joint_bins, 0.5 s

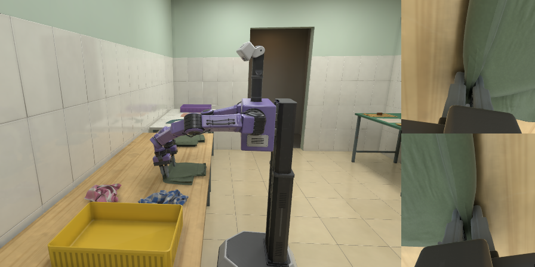R joints 78 10 85 56 -57 -102 -16, 560 -52 21, -17 -1 -98, 98 6 -17, 13. L joints 94 19 57 68 -42 -83 -22, 554 129 22, -17 -1 -99, -98 -6 17, 12. Torso joints 730. Base. Camera 151 1480 616, 14 -96 -24, -99 -14 -1

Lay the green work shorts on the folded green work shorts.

132 134 128 140 129 128 132 20 135 134 128 140 126 131 131 16 128 128 128 128
